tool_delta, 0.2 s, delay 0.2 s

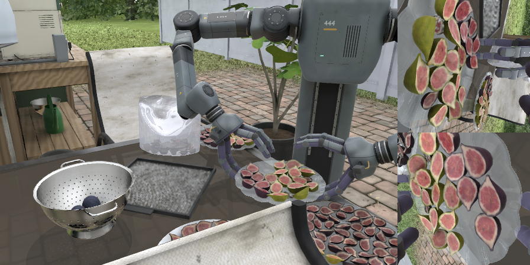R 169 481 966, 61 72 -34, -63 70 35, 123, tips 22 -68 176, 22 74 175, -22 74 175, -22 -68 176. L 328 458 879, -79 44 42, -39 -90 21, 148, tips 22 82 176, 22 -86 174, -22 -86 175, -22 82 176. Camera 547, 0 37 93, 100 0 0

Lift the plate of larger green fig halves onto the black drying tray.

R496476490502504495488t500500500i500488502m500488502r500500500 L495526498498503506486t500500500i500508503m500509503r500500501
